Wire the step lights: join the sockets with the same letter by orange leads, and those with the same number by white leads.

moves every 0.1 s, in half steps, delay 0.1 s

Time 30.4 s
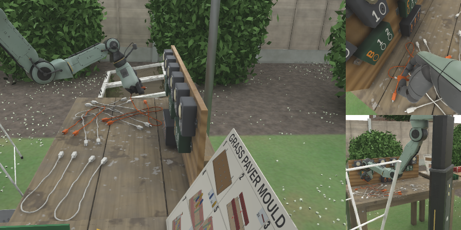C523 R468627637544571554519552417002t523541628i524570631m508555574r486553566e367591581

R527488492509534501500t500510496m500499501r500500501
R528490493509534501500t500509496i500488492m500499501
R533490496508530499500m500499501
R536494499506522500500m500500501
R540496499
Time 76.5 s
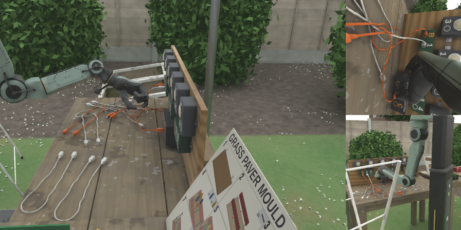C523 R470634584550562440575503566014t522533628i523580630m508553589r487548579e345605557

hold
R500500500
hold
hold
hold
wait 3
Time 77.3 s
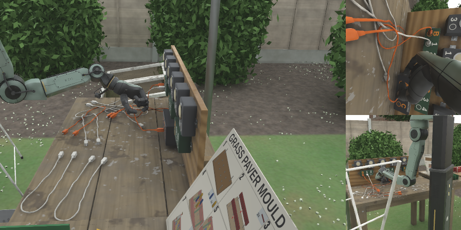C523 R471637583550562440575503566014t522533628i523580630m508553589r487548579e345605557

R514516486501500497500
R528534474504500494500t501505499i501496499m500500499r500500499
R534546467506500493500t500501500i500499500m500500501r500500501
R533548470506500493500t500503499i500497499m500500499r500501500
R526544474504500494500t501508497i501492497m500500497r500501497
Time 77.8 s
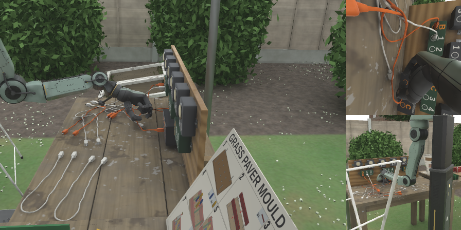C523 R478646577553562442575498566011t522535628i524578630m508552589r487548580e347605556

R518536484502498495500t500499500i500499500m499500500r500499500
R510526492t500498501i500502501m500500501r500499501
R503520497502500499500i499505502
R495510504
R487502511t500499501
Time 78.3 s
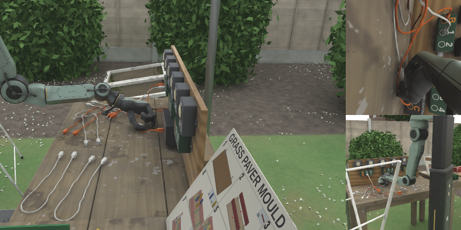C523 R480653575554562443575495566011t522535628i524578630m508553589r487548580e348604555

R477500518
R472500522
R474502521
R481502516
R487504511
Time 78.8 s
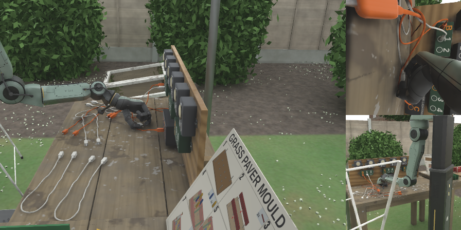C523 R474653580554562443575495566011t522535629i523578630m508553589r487548580e344605555

R492504507
R495504504
Rt502499500
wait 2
Rt502504500i500497500
Rt502505500i501496500
Ri501495500
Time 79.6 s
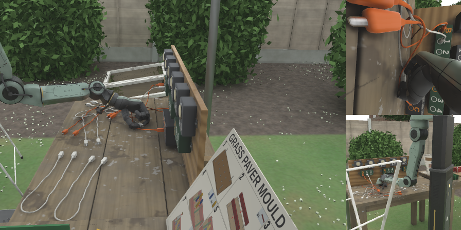C523 R473653581554562443575495566011t521535629i523578630m508553589r487548580e343606555

Ri501495500
Ri500496500
Rt501502500i500495500
Rt501502500i500495500
Rt501500500i500500501
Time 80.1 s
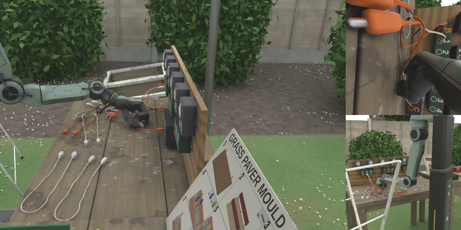C523 R473653581554562443575495566003t521539629i524571631m508553589r487548580e343606555

Rt502509496i502491496m500500499r500500498
Rt503519490i504482490m500500496r500500496
Rt504526485i505476484
Rm500500496r500500496
Rm500500496r500500497
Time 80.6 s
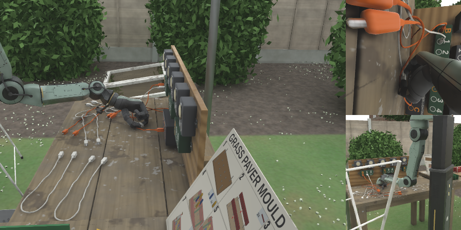C523 R473653581554562443575495566001t521541628i524570631m508553586r487548576e343606555

Ri505476484m500500496r500500497
Rt505525485m500500496r500501497
Rm500500496r500501497
hold
Ri505475484m500500497r500501497
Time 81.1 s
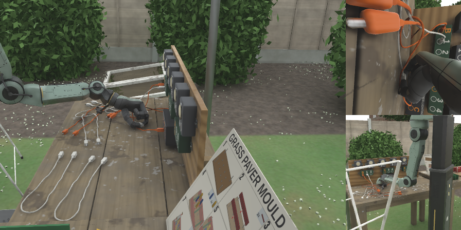C523 R473653581554562443575495566001t521541628i525570631m508553579r487549571e343606555

hold
Rt505526485m500501498r500501498
hold
R499498498i505475483m500501499r500502499
R499486498
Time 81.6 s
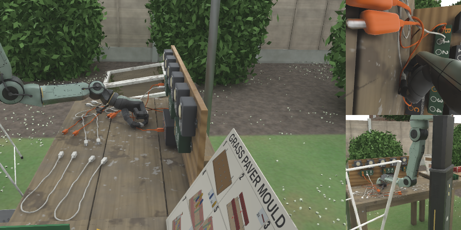C523 R473653581554562443575495566001t521541629i525569631m508554576r487550568e343606555

R500464500500496500500t505525486i505476484
R497446503499492498500t504521488i504479487m500501498r500501498
R496438506501484497500t504517491i503483490m500501497
R495436509502474499500t503513494i502486493
R494434513502466499500t503516492i503484491m500499500
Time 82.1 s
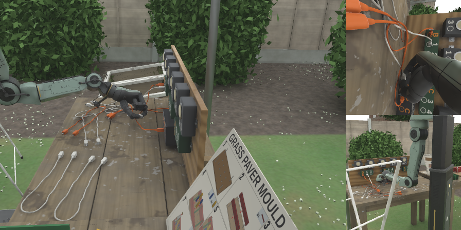C523 R472639583561562451566494575002t521541629i524569632m508555574r487553566e340606553

R492434518503464497500t504519490i504482489r500500501
R492434523503464497500t504521488i504480487m500500502
R492436524504464499500t505523487i505478485m500500501r500499501
R496436527504464499500t505526485i505476483
R499436530504464499500t505527484i505475482
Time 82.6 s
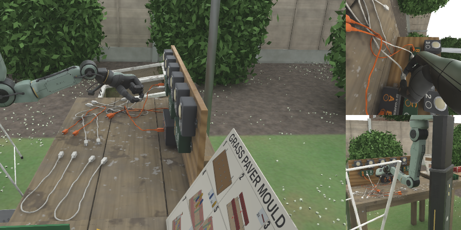C523 R470623589575561474540491591002t521541629i525569632m508554575r487552567e338607551

R504438531504462500500
R509440533504462500500
R518444534504464500500
R528448534504464500500
R540456531504464500500
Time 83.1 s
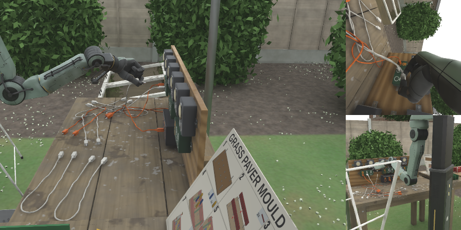C523 R474605601580560506503487599001t521541629i525569632m508554575r487552567e353603551

R552464527505466502500
R555474519503476503500
R550486512503488501500
R535494508t505526485i505476483
R516498502
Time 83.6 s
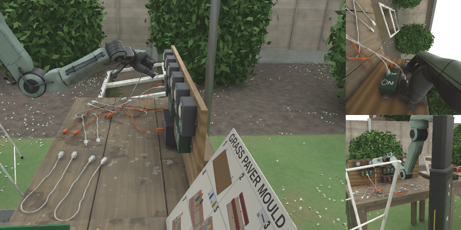C523 R486599606577560522484484598001t521541629i525569632m508554575r487552567e371596553

hold
Rt505522488i504479487m500500499r500501499
R500500500t504518491i503483490m500501498r500501498
Rt503513493i502487492
Rm500501500r499500500
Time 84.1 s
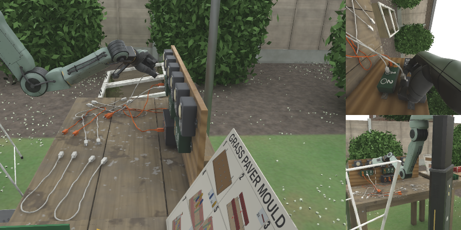C523 R487599606577560522485484598002t521541629i525569632m508555573r487552565e372596553

Rm500499501r500500501
hold
hold
R518500502500502500500
R533500502500504500500
R531500503500506500500
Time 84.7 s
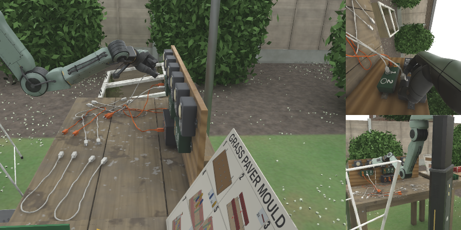C523 R490599607577560521486484598002t521541629i524569632m508554575r486552566e374594553

R525498503
R516498502
R511498500
R508500499
R507500502
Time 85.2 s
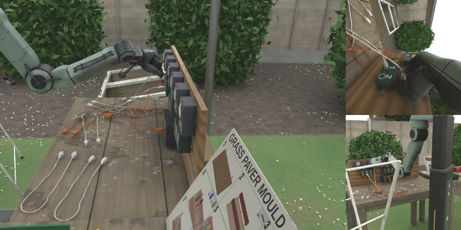C523 R495599607577560519488484598002t521540629i524569631m508554575r486552566e377592554

R509498501t503515493i503486492m500500501r500499501
R509498501t504518491i504484490
Rt504521490i504481489
Rt504523488i505479487
Rt504525486i505477485
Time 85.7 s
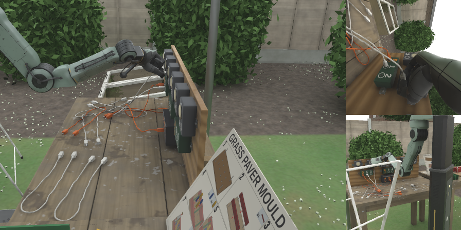C523 R496598607577560519488484598002t522540629i524569631m508554575r487552567e378592554

Rt504528484i506475483
R507500502
hold
R510500503498502501500
R512500502
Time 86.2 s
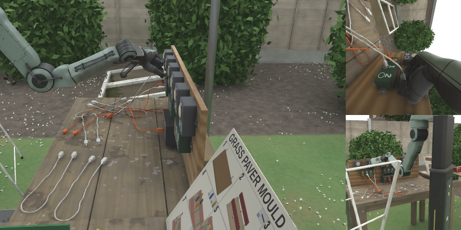C523 R496598607577560519488484598002t522540629i524569631m508554575r487552567e378591554

R512500502500500500500
R514500503
R516500502
hold
hold
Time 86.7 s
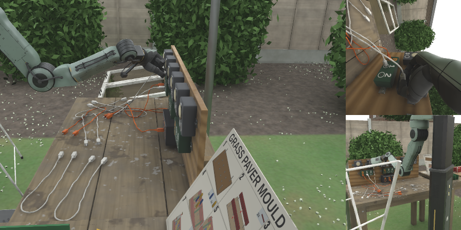C523 R497598607577561519488485598002t522540629i524569631m508554575r487552567e379591554

hold
R507500502
R503500501
R498500501
R494500500
Rt504526485i505476484
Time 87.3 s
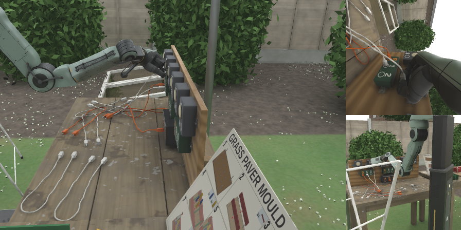C523 R497598607578560519489485598001t521541629i524569632m508554575r486551567e378592554

Rt504521488i505479486r500501499
Rt504523486i505477484
Rt505526484i505475482
Rt505527484i506475482r500500501
R498500501
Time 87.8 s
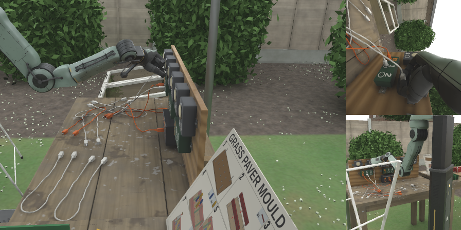C523 R497599607577560519489485598001t521541629i525569632m508554575r486552566e378592554

R503500501
R505498502t505525485i505476483
R508498503t505521488i505479486r500500499
R510498503t505523487i505478485
R512500502t505526485i505476483
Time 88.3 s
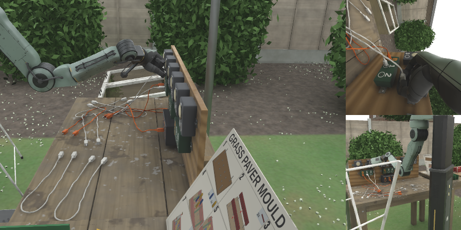C523 R497598607577561519488485598002t521541629i524569632m508554575r486552567e379591554

R512500502t505527484i506475482
Rr500500501
hold
hold
R510500503500500489500
R510500503501500480500
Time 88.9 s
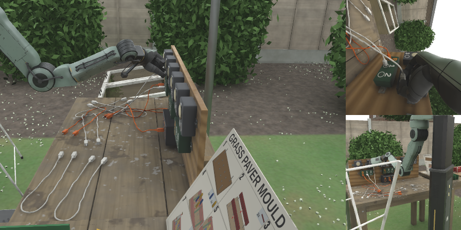C523 R497598607578559519488485598002t522541629i524569632m508554575r486552567e378592554

R510498503500500485500
hold
hold
R512498502
R514498503
hold
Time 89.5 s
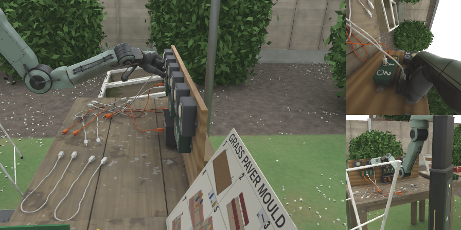C523 R497598607583553519486486598002t523540629i524569631m508554575r486552568e376593554

hold
R510498503
R503498501
R498498501
R494498500
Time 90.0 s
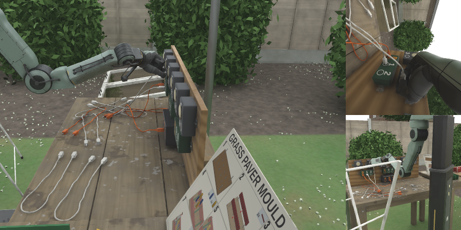C523 R497598607583552519487486598002t523540629i524569631m508554575r486552568e375593554

hold
R494498500502500499500
hold
hold
R498498501
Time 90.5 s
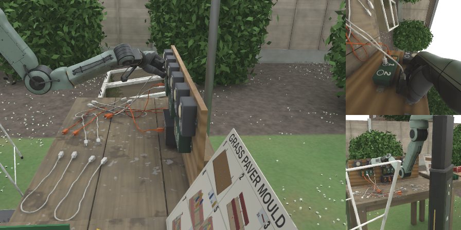C523 R497598607583552519487485598002t522541630i524569632m508554575r486552568e375594554

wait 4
R498500501
hold
hold
hold
Rt502517491i504484490
Rt500503499i500497499
Rt500499500i500501500
hold
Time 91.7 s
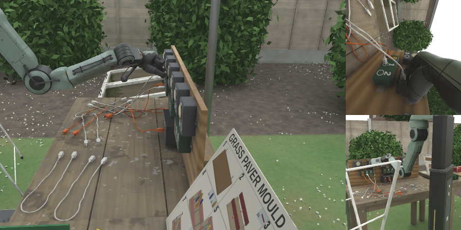C523 R497598607583552519487485598002t522540630i524569632m508554575r486552568e375593554

Rt501499500i500501500
Ri500501500
Rt501496499i500504499
Rt500493500i499510499m500499506r500498505
Rt500490500m500499507r500499506
Rt499496499m500500507r500499506
